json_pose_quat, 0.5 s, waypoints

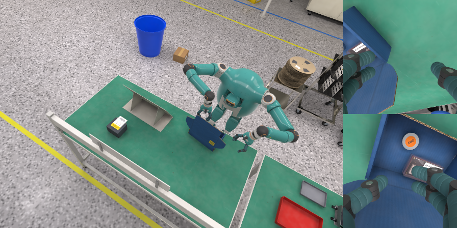R 469 -75 183, 9 12 -99, -42 91 7, 30, tips 0 -24 145, 12 23 146, -12 23 147. L 496 244 195, 20 -30 -93, 63 77 -11, 73, tips 0 50 145, 12 -40 147, -12 -41 147. Base. Camera 1404 208 1464, -50 -31 -81, -64 76 10
{"right": {"position": [0.469, -0.075, 0.183], "rotation": [0.056, -0.212, 0.974, 0.049], "gripper": 0.030, "thumb": [0.000, -0.024, 0.145], "index": [0.012, 0.023, 0.146], "middle": [-0.012, 0.023, 0.147]}, "left": {"position": [0.496, 0.244, 0.195], "rotation": [0.146, 0.319, 0.930, -0.110], "gripper": 0.073, "thumb": [0.000, 0.050, 0.145], "index": [0.012, -0.040, 0.147], "middle": [-0.012, -0.041, 0.147]}, "base": [0.000, 0.000, 0.000]}

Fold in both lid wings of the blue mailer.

{"right": {"position": [0.512, -0.124, 0.246], "rotation": [0.082, -0.492, 0.861, 0.097], "index": [0.012, 0.023, 0.147]}, "left": {"position": [0.537, 0.202, 0.227], "rotation": [0.117, 0.529, 0.832, -0.120], "gripper": 0.038, "thumb": [0.000, 0.030, 0.145], "index": [0.012, -0.024, 0.147], "middle": [-0.012, -0.024, 0.147]}}
